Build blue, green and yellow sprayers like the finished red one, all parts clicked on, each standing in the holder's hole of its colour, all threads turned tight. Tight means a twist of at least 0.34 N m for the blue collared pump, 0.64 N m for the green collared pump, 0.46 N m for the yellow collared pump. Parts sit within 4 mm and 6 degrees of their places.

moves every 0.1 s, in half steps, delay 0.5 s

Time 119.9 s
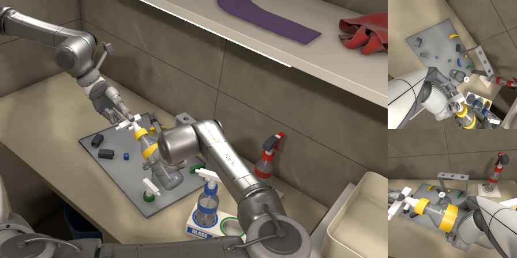C539 R491695443438576518566539564015t517536631i524572634m506563631r489570630e547640341 L475677469575532442497414449010t516465633i527439635m507439635r488453560e356631511

Rt499503499i500498500m500499500r500499500 L500502500538520453500t492468487
Rt500501500i500501500m500500501r500501500 L500502500524512469500t492468486
Rt500501500m500501500 L500502500510504484500t492468486
Rt500501500i500501500m500502500r500502500 Lt492468486
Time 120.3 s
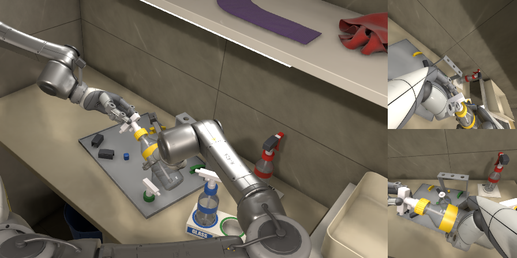C539 R491695443438576518566539564016t516536631i525572634m506564631r489570630e547640341 L475677469574518435446458427010t516465633i527439635m507439635r488453560e345637508

Rt500501499 Lt492468486
Rt500498499i500503500m500504500r500504500 Lt492468487
Rt498490501i500510501m500512503r500511500 Lt492468487
Rt497483502i500516501m500517503r500514500 Lt492468487m499514493
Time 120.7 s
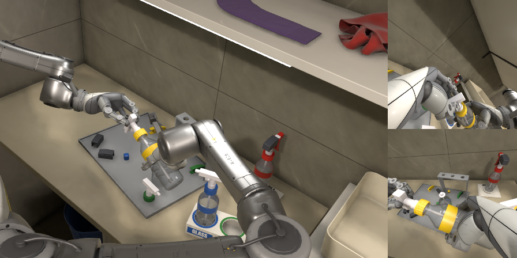C539 R491695444438576518566539564020t516533632i525574634m506564631r489571630e547640341 L475677469568513428428495431010t516465633i527439635m507439635r488453560e341651507

Rt497482502i500515501m500518503r500514501 Lt492468487
Rt498489501i500508500m500512501r500508501 Lt492468486
Ri500501500m500507501 L499498496497498503500t492468486
R500498498i500498500 L499498496484492517500t492468486e511472505
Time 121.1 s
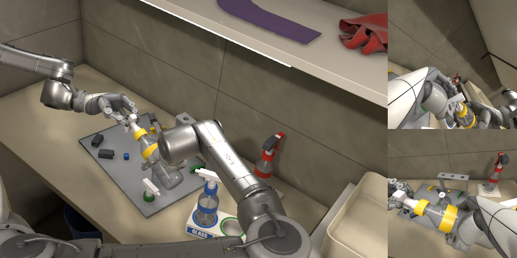C539 R491695444438576518566539564024t516531631i525576634m506568631r489575630e547640341 L475677469569513429429496430010t516465633i527439635m507439635r488453560e340654507

Ri500497500e500502500 L499498494469484536500t492468487e517446508
R500498498i500498500 L497498493455474553500t492468487
L496498493443468567500t492468487
R500498498 L496496493438468572500t492468486
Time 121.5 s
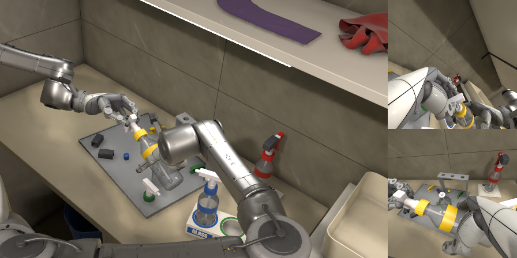C539 R491695444438576518566539564060t512513634i525592635m506587635r489590631e547640341 L475677469569513429429495430010t516465634i527439635m507439635r488453560e340654507

L496494493438468572500t492468486
L498494491438468572500t492468486e562476514
L500494492438468574500t492468486
L501494494436468573500t492468486
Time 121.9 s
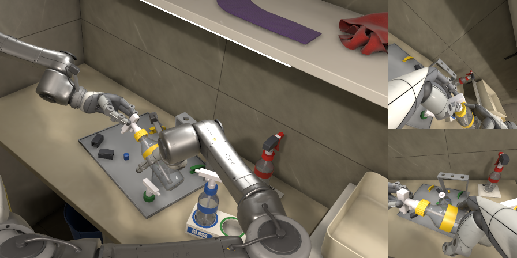C539 R491694444438576518566539564060t512513634i525589635m506589635r489590632e547640341 L475677469575516436447457427010t516465634i527439635m507439635r488453560e343645508

L501492494436466571500t492468486
L501492494438466572500t492468486
L503494495438466572500t492468486
L505494497436466571500t492468486e577520505
